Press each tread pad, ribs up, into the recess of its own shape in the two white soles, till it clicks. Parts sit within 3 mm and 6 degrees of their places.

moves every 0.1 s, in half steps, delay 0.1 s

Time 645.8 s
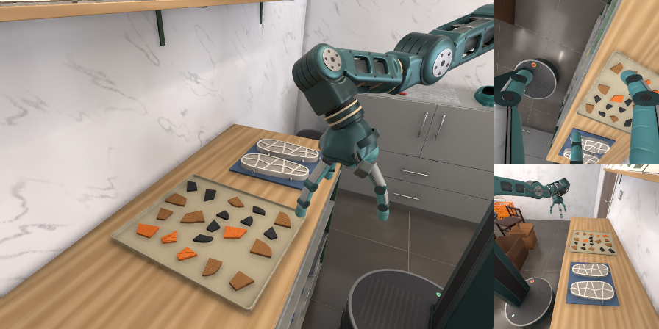C531 R549588361500600500416500554148t500416653i573542653m427542653e593531401

hold
R497510507500508498500t500506500i495497500m505497500
R492524515501520496500t500512500i490494500m510494500
R491544534503526493500i490494500m510494500
R492564554503526492500t500509500i491495500m509495500
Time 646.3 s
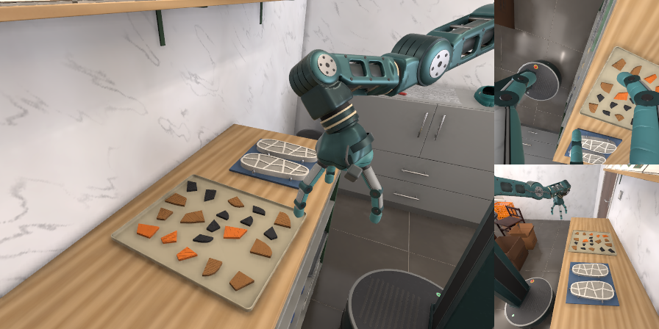C531 R548591363502600501422501562135t500424653i566538653m434538653e593532403

R494578570503516493500t500506500i491495500m509495500
R497582577t500505500i491495500m509495500
R500584581500498500500t500505500i491495500m509495500
R502582581498496502500t500507500i491495500m509495500
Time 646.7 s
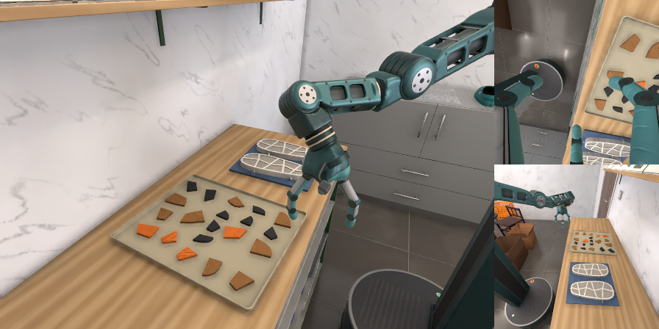C531 R548608379506600502428503569113t500433653i555532653m445532653e593542411

R503578576497494505500t500508500i490494500m510495500
R503574572497494507500t500508500i490494500m510494500
R501560561499494506500t500508500i490494500m510494500
R503546546501496506500t500508500i496498500m504498500
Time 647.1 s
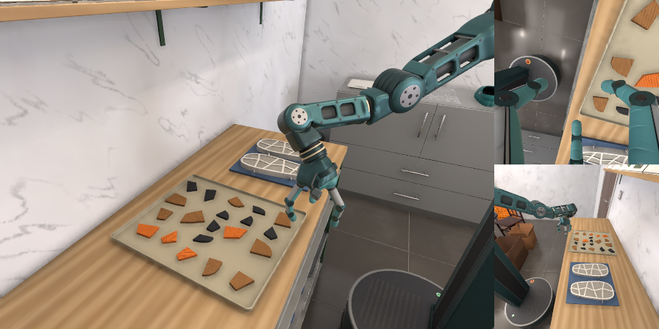C531 R548625395503600500425502566090t500442653i544525653m456526653e595553421

R502528528501498504500t500508500i496497500m504497500
R500514514t500508500i497498500m503498500
R499504506500500502500t500500499i498499499m502499499
Rt500510498i485491496m515491496
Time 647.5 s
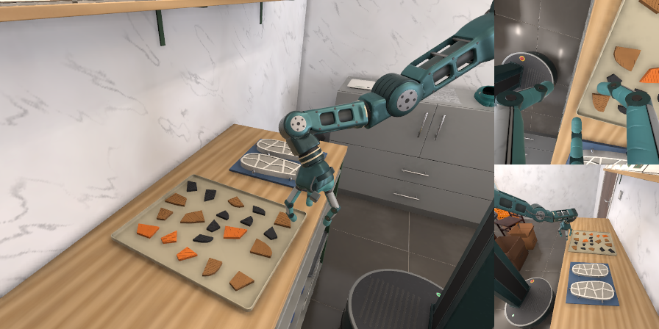C531 R548630400501600500424500565076t500451653i539522653m461523653e597557425

Rt500503500i499499500m501499500
Rt500505501
Rt500501501
B500500502
